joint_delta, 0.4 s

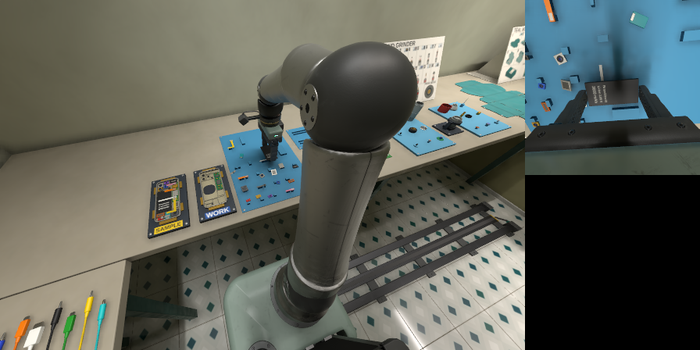R joints 10 9 2 108 0 63 -98, 469 -64 42, 0 0 -100, 100 0 0, 80. Torso joints 330. Camera 5 125 485, 61 -22 -76, -33 -94 0

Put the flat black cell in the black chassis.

R420445557561500495637496
